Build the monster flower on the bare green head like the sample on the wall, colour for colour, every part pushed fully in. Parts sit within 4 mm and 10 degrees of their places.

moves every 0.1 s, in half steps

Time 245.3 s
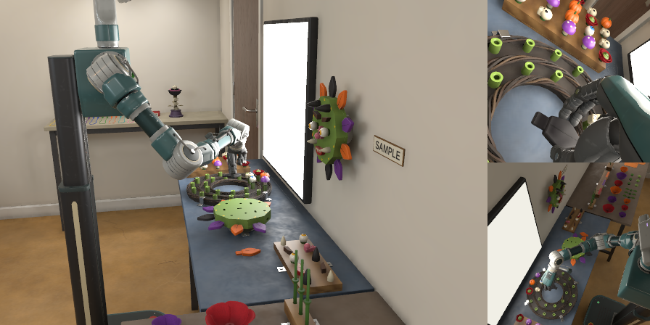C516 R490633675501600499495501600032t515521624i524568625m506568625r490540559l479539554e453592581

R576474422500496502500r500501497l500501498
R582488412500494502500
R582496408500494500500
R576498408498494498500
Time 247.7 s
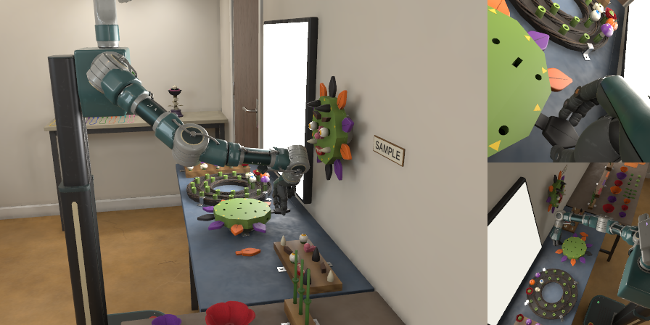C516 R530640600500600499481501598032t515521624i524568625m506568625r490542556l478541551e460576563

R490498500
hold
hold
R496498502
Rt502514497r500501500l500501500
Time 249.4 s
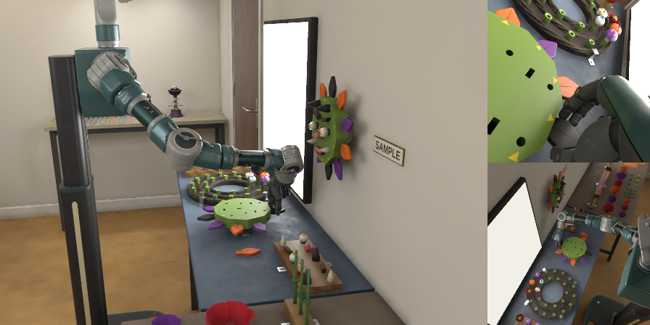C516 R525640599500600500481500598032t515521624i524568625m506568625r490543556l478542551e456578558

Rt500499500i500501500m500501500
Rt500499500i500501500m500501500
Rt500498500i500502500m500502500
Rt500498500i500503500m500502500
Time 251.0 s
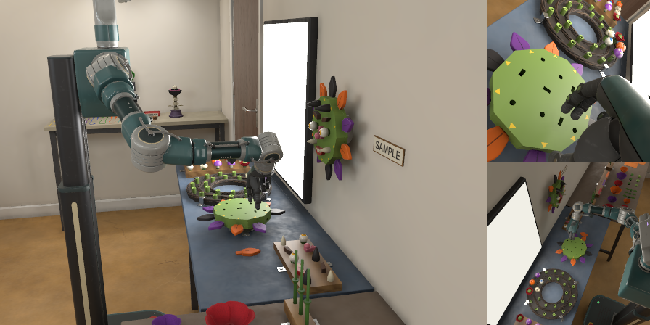C516 R506625575500600499481501598048t515515624i524578625m506578626r490540566l479539560e439570533

R460502410
R474510414
R488528418
R500548424
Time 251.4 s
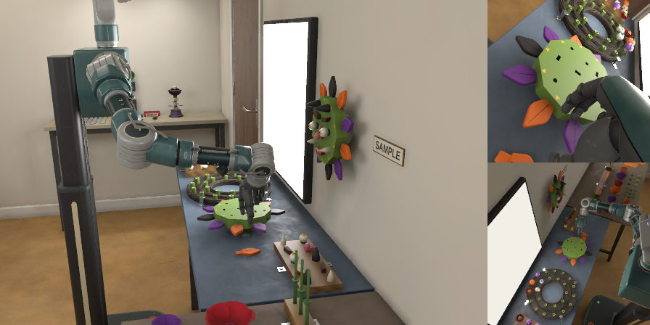C516 R502629556500600500481500598048t515515624i524578625m506578626r490540566l479539560e432566527

R506566440
R506574458
R502566480
R498550494
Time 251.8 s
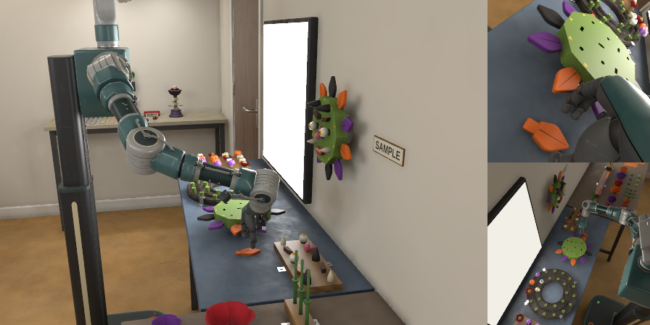C516 R504644548499600500481500598048t515515624i524578625m506578626r490540566l479539560e435571532

R496526500
hold
hold
R498498502
R498500502t500501500
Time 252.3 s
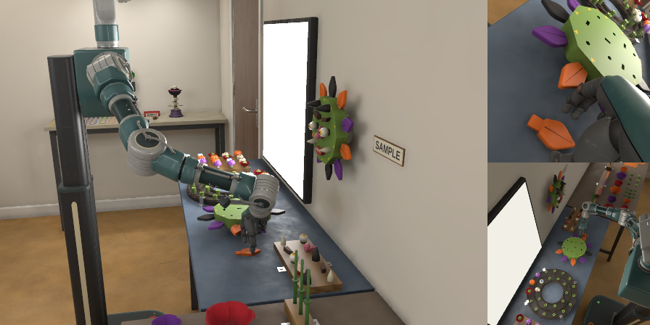C516 R504646548499600499481500598048t515515624i524578625m506578626r490540566l479539560e436573534

R498506502500502498500
R496512502e504500504
R496516502e508500506
R498514502e510504510
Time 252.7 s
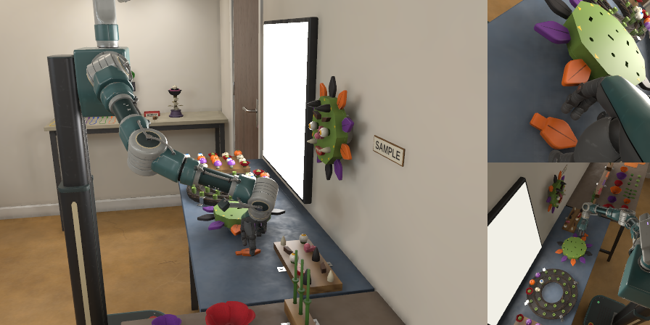C516 R504649548500600500481501598048t515516624i524578625m506578626r490540566l479539560e436573534

hold
hold
hold
R498498502
R498500502t500503500i500497500m500497500
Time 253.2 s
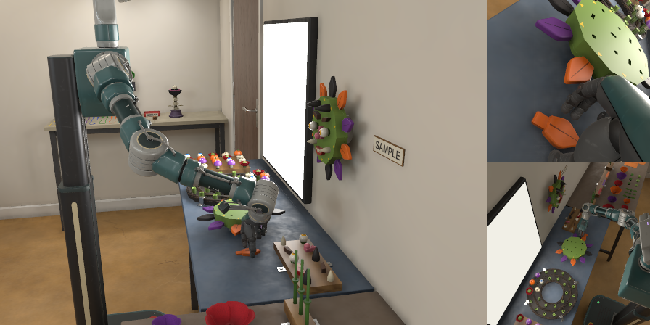C516 R504650548500600500482500598048t515516624i524578625m506578626r490540566l479539560e437573535

Rt500508500i500492500m500491500
R496502502t500502500i500499500m500499500
Rt500507499i499497500m500497499r500500499l500500499
Rt500503500i500496500m500496500r500500499
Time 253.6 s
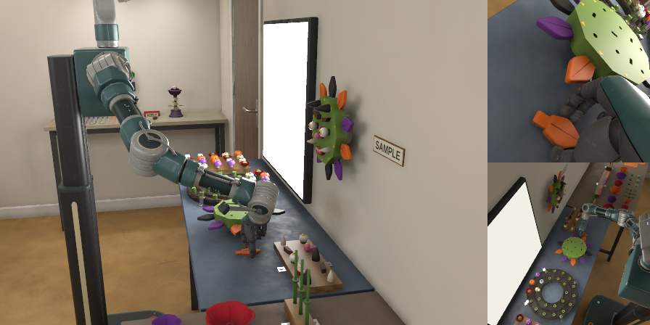C516 R504651548500600500481500598039t515521624i524574625m506574625r490540566l479539560e437574535

Rt500504500r500501500
R498496500t500498500i500499500m500495500r500500501
R498486500t500505499i500499499m500500499r499500500
R498474502t501511498i499497499m500498498r500500497l500501498
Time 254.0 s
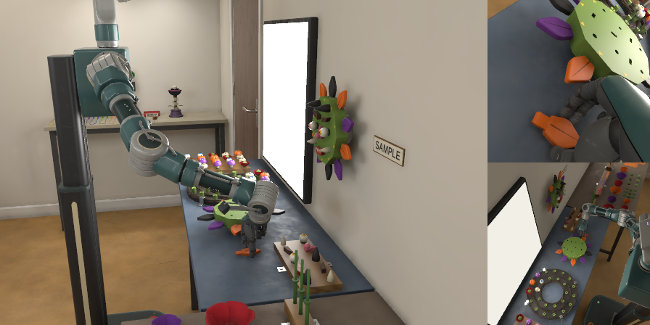C516 R504650548500600500481500598035t515521624i524571625m506570626r490540566l479539559e437573534

R496456502t501514497i499495499m500497498l501500497
R498442504t501509498i499495499m500497499r500500497l501501497
R512436510500504500500t501509498i499494499m500495499r500500497l501501498
R532440524500510500500r500500497l501501498
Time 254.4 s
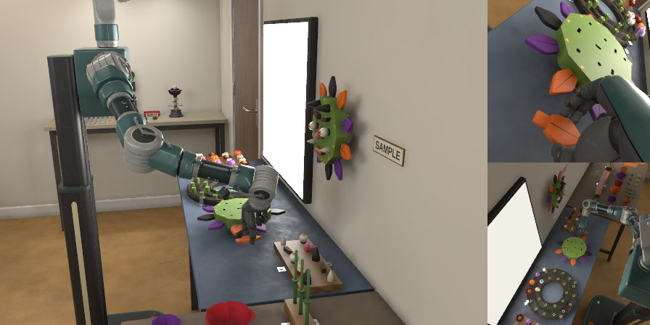C516 R505639549500600499483501598033t515524624i524571625m506571625r490540562l479540556e435569531

R564456546500522500500l500500498
R588474566500532500500t501510498r500500497l500500498
R594488578500540500500t501511498i500493499l500500498
R582496580500544500500t501512498m500494499r500501497l500501498
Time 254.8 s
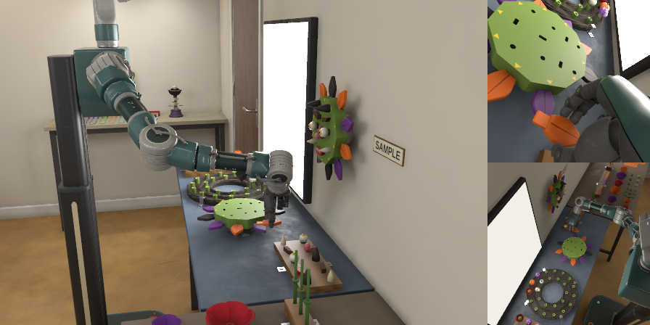C516 R522633561500600500504500600032t515524624i524571625m506571625r490540559l479540553e445571539

R552508576500546500500t501513497m500494498l500501498
R526518568498544498500r500501498e492518508
R504530554498538498500i499493498r500501499l500501499
R494532540500530498500
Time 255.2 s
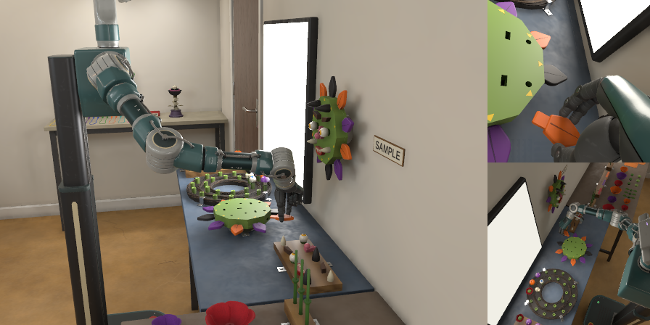C516 R530636575499600499535501594032t515524624i524571625m506571625r490541557l478541551e445575542

R492524524502518498500
Rr499501499
hold
hold
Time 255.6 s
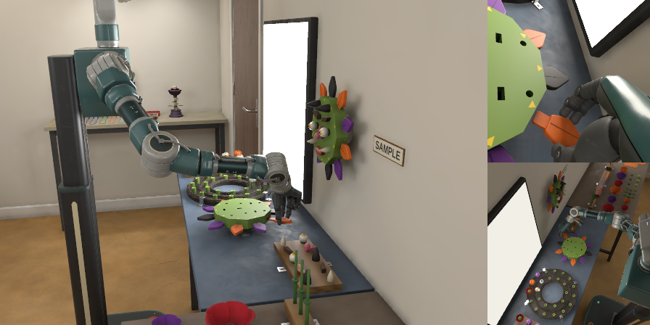C516 R529639578500600500542500591032t515524624i524571625m506570625r490542556l478542551e443577542

R492500502500502500500
R490500504500504502500
R490500504
R490498504
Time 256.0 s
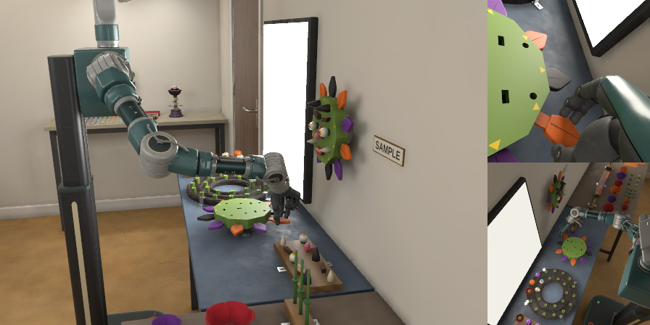C516 R528640578499600500544500590032t515524624i524571625m506570625r490542556l478542551e442577541

R490498506
R490498506
hold
hold
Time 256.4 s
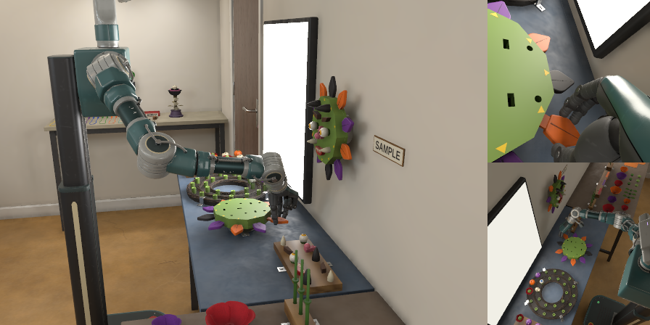C516 R527640579499600500544500590032t515524624i524571625m506570625r490542556l478542551e441577540

hold
R490498506
R480498510
R478498508
R484498506
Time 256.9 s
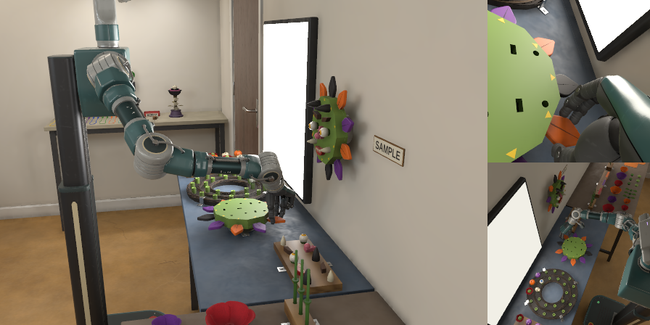C516 R524640580499600500544500590032t515524624i524571625m506570625r490542556l478542551e438577538

R492498504
hold
hold
Rt501510498i499495499m500496499
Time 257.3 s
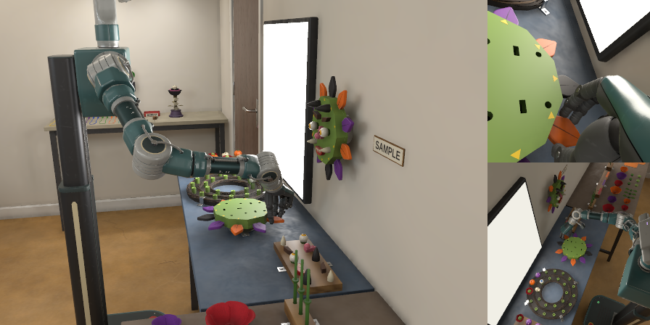C516 R523640580499600500544500590032t515524624i524571625m506570625r490542556l478542551e438577538

R496496504t501503500i500498500m500499500
Rt500499500i500501500m500501500
Rt500499500i500501500m500501500
Rt500499500i500502500m500502500
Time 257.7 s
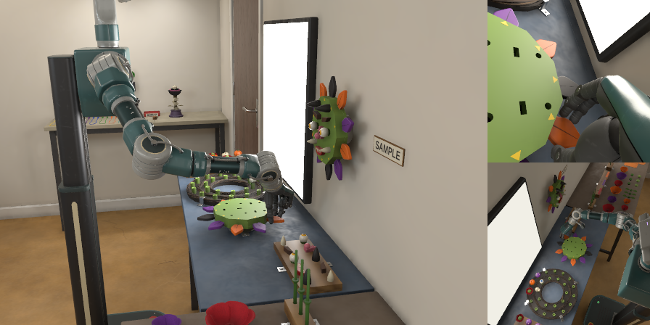C516 R523639581499600500544500590035t514522624i524572625m506572625r490542556l478542551e438577538

Rt500498500i500503500m500502500
Rt501494500i500506500m500506500r500499501l500499501
R498496500r501497503l500500503
R498488500r500498506l500499504
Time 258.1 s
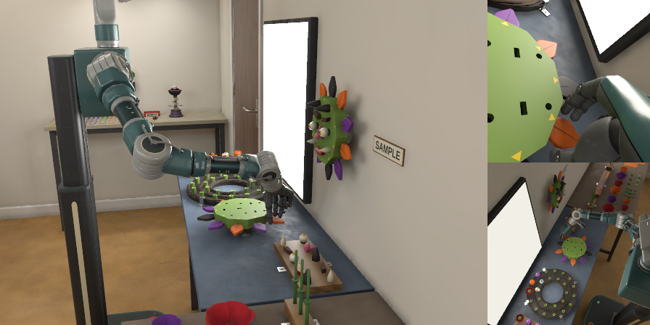C516 R523639581499600500544500590045t515517624i524577625m506577625r490541557l478541552e438577538

R496474502498502500500t500498500l501497504
R494454502498504500500r500500503l501498505
R486436502500508500500r500500502
R468426506500520498500r500500502
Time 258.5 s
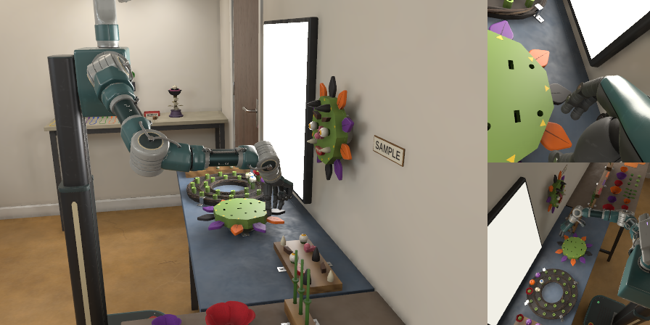C516 R522630581499600500547501588048t515516624i524578625m506578625r490540562l479539558e436573534

R448428510498532500500r500500502l500500502
R440438512500536500500r500500502
R444452512500536500500r500500502
R464472510500522500500
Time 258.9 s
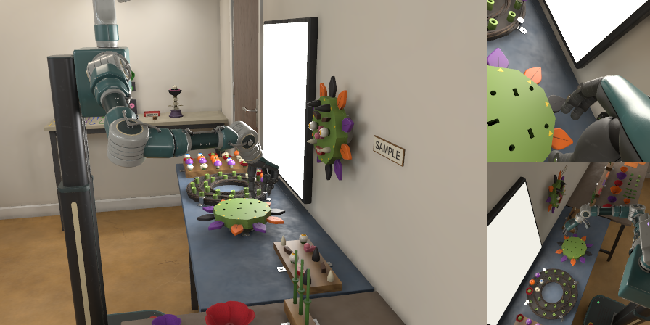C516 R511617582500600499567501574048t515515624i524578625m506578625r490540565l478539560e426563523

hold
hold
hold
hold
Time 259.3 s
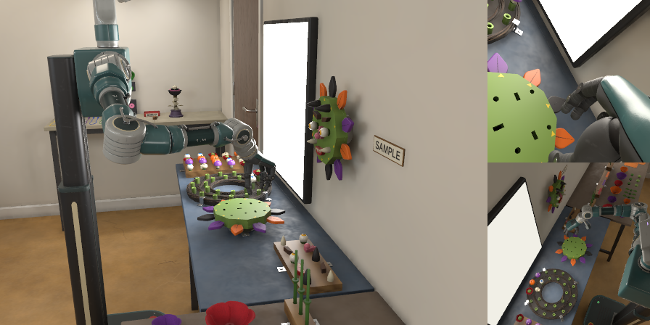C516 R510616583500600499569501572048t515515624i524578625m506578625r490540566l478539560e425561522

B500497500
R496498502 B500491500
B500484500
B500477501
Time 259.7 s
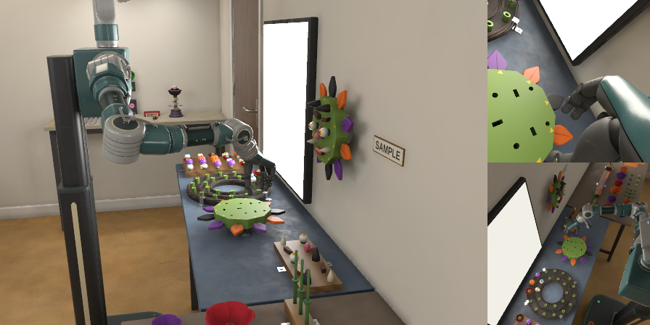C516 R510616580500600499569501572048t515515624i524578625m506578625r490540566l478539560e426561518

B500471501
B500466501
R498500502500502500500 B500462500
B500459501
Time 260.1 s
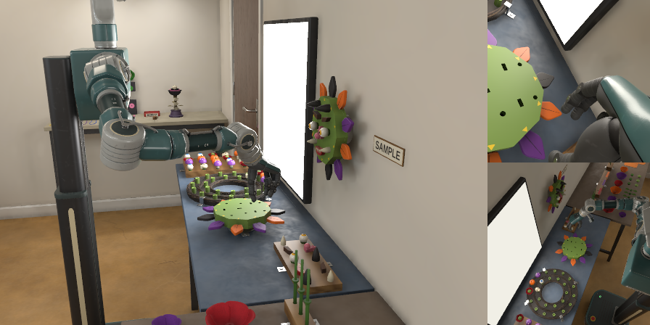C516 R513616566500600499569501572048t515515624i524578625m506578625r490540566l478539560e429561505

B500456501
B500454501
B500452501
B500451502
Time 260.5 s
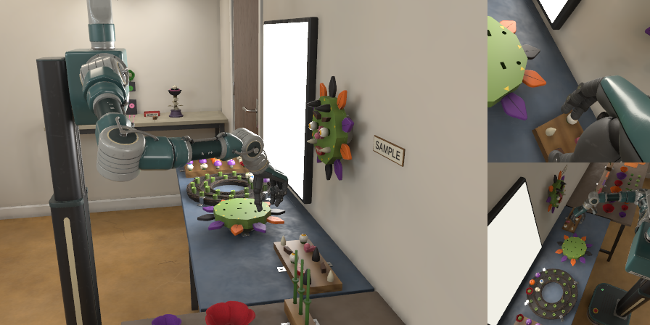C516 R517616547499600499569501572048t515515624i524578625m506578625r490540566l478539560e433561486

B500452502
B500454501
B500456501
B500459501
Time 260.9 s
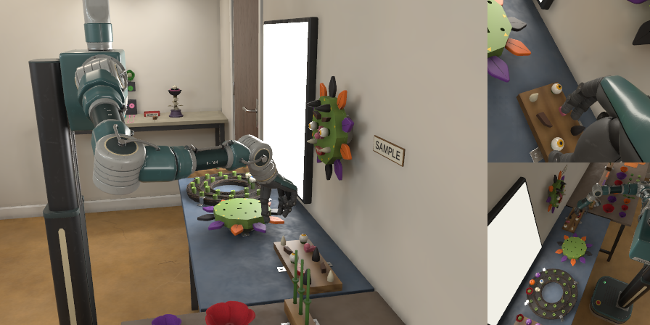C516 R521616528499600499569501572048t515515624i524578625m506578625r490540566l478539560e437561466

B500463501
B500468500
B500473501
B500479501
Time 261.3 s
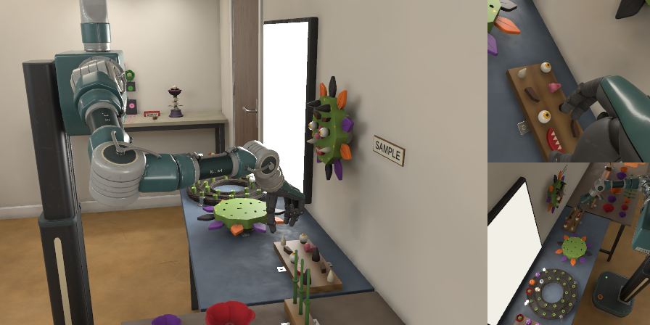C516 R524616514499600499569501572048t515515624i524578625m506578625r490540566l478539560e440561452

B500485501
B500491500
hold
hold
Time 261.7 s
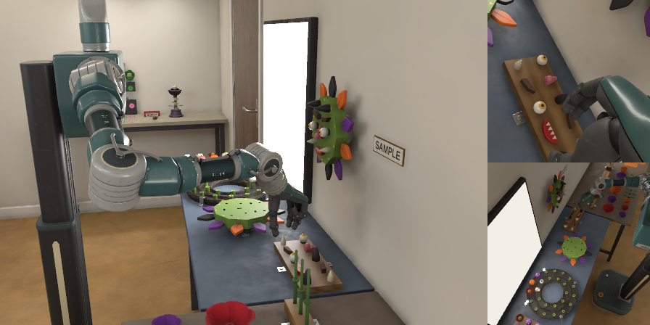C516 R525616510500600499569501573048t515515624i524578625m506578625r490540566l478539560e441562448

R496498502
hold
hold
R516514496500502500500t500502500i500499500m500498500
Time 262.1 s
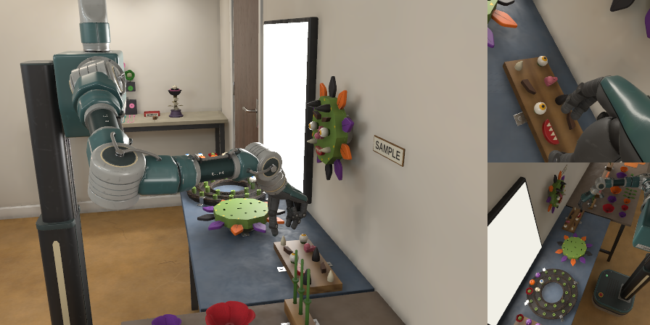C516 R525616510500600499569501573048t515515624i524578625m506578625r490540566l478539560e441561448

R538530490500504500500t500505500i500493500m500495500
R568554484500506500500i500490500
R590572476500508498500t500505500i500495500m500495500
R598584474500510498500t500504500i500496500m500495500
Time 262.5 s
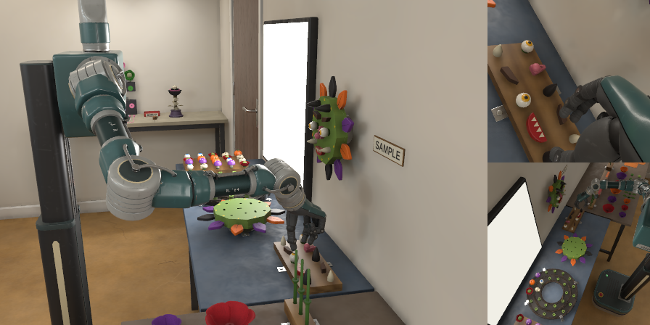C516 R538627506499600500572501570037t515520624i524570625m506573625r490540566l478539560e448571456

R592586474500510498500t500504500m500495500
R566574482t500504500
R538558490500504498500i499499500
R514530496t500501500
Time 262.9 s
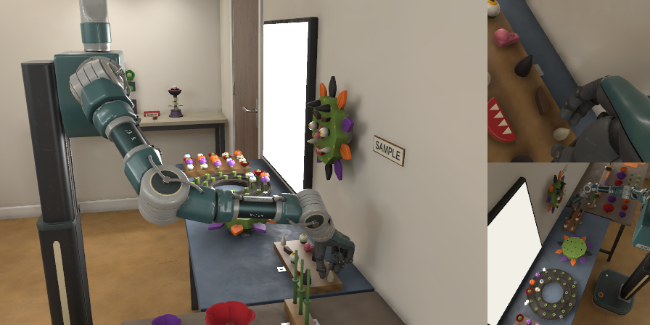C516 R554643502499600500575501566029t515524624i524568625m506568625r490540566l478539560e458579470

Rt500503500i500498500m500498500
R498498500t500501500i501500500m501500500
R498498502498500498500i500501500m500501500
Ri500501500m500501500
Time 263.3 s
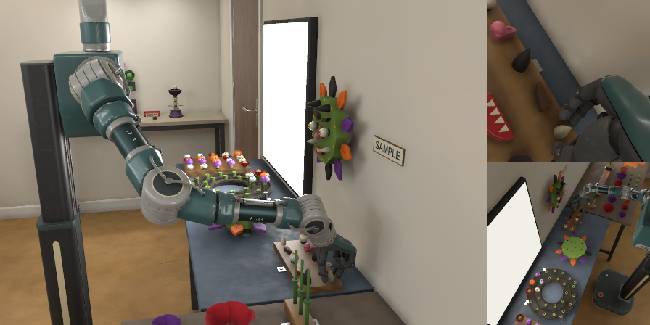C516 R554645502500600500575500566027t515526624i524568625m507568625r490540566l478539560e458580471

R498498502
Rt500503500i500498500m500497500
R498500502t500505500i500496500m500495500
R496502502500502500500i500496500m500495500
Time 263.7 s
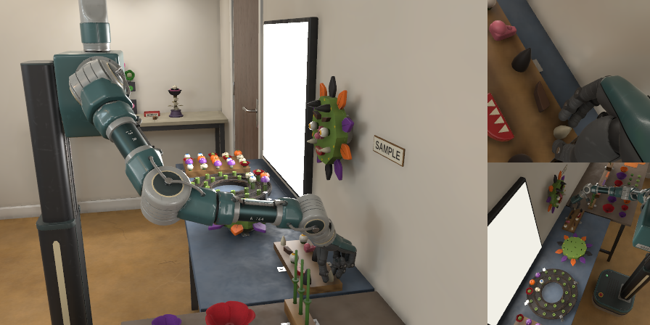C516 R554645502500600500575500566021t515529624i524566625m506565625r490540566l478539560e458580471

R496502502t500504500i500496500m500495500
Rt500504500i500496500m500495500
Rt499504500i500496500m500495500
Rt499504500i500496500m500495500
